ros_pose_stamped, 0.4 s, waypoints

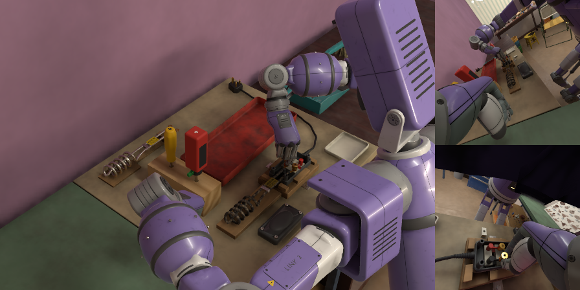R 433 -45 907, -1 1 -100, -92 39 2, 2, tips 15 36 124, 16 59 125, 7 46 63, -10 43 56. L 329 360 981, 0 0 -100, -36 93 0, 0, tips 21 -44 80, 17 -46 124, 6 -44 75, -10 -40 66. Base. Camera -335 856 1926, 58 -50 -64, -64 -77 2
right_pose: {position: {x: 0.4333, y: -0.0455, z: 0.9070}, orientation: {x: 0.554, y: -0.833, z: -0.008, w: 0.003}}
right_gripper: {position: 0.0015}
right_thumb: {thumb_x: 0.0146, thumb_y: 0.0356, thumb_z: 0.1236}
right_index: {index_x: 0.0158, index_y: 0.0587, index_z: 0.1245}
right_middle: {middle_x: 0.0065, middle_y: 0.0455, middle_z: 0.0626}
right_ring: {ring_x: -0.0099, ring_y: 0.0428, ring_z: 0.0558}
left_pose: {position: {x: 0.3292, y: 0.3596, z: 0.9815}, orientation: {x: 0.185, y: -0.983, z: -0.001, w: 0.000}}
left_gripper: {position: 0.0000}
left_thumb: {thumb_x: 0.0209, thumb_y: -0.0439, thumb_z: 0.0805}
left_index: {index_x: 0.0174, index_y: -0.0464, index_z: 0.1240}
left_middle: {middle_x: 0.0060, middle_y: -0.0437, middle_z: 0.0745}
left_ring: {ring_x: -0.0101, ring_y: -0.0402, ring_z: 0.0660}
base: {forward: 0.0000, left: 0.0000, turn_left: 0.000}

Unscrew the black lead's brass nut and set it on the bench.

right_pose: {position: {x: 0.4334, y: -0.0450, z: 0.9074}, orientation: {x: 0.554, y: -0.833, z: -0.008, w: 0.003}}
right_gripper: {position: 0.0000}
right_thumb: {thumb_x: 0.0182, thumb_y: 0.0478, thumb_z: 0.1195}
right_index: {index_x: 0.0180, index_y: 0.0458, index_z: 0.1198}
right_middle: {middle_x: 0.0065, middle_y: 0.0455, middle_z: 0.0625}
right_ring: {ring_x: -0.0099, ring_y: 0.0425, ring_z: 0.0560}
left_pose: {position: {x: 0.3294, y: 0.3590, z: 0.9818}, orientation: {x: 0.185, y: -0.983, z: -0.001, w: 0.000}}
left_thumb: {thumb_x: 0.0210, thumb_y: -0.0444, thumb_z: 0.0798}
left_index: {index_x: 0.0168, index_y: -0.0474, index_z: 0.1247}
left_middle: {middle_x: 0.0061, middle_y: -0.0435, middle_z: 0.0751}
left_ring: {ring_x: -0.0102, ring_y: -0.0404, ring_z: 0.0665}
